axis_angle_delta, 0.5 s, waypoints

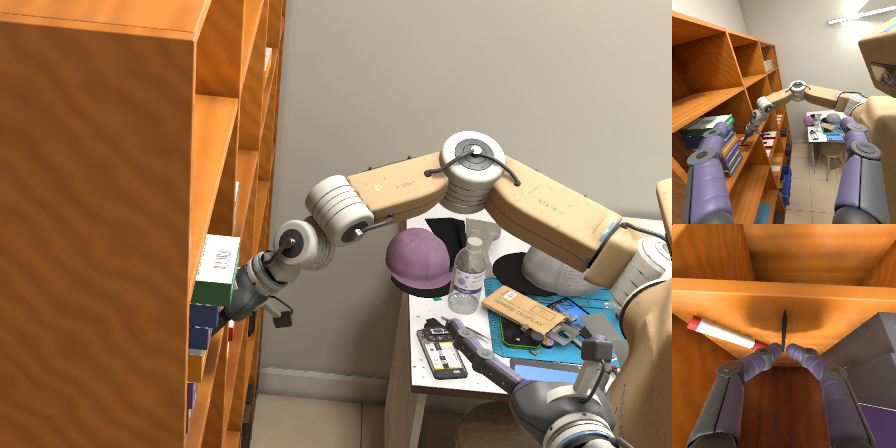R 659 -304 39, 68 0 -73, 0 100 0, 3, tips 0 -10 146, 0 10 147. L 271 109 406, 15 -99 -7, -98 -14 -13, 126, tips 0 75 146, 0 -74 147. Camera 490 973 1066, -2 -84 -54, -100 -4 9

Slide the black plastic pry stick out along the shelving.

right position: 0.4 0.0 -2.6; rotation: -0.20 -0.98 -0.02 0.2; gripper: 0.0; thumb: 0.0 0.9 -0.3; index: 0.0 -1.4 -0.5
left position: 0.1 0.0 0.0
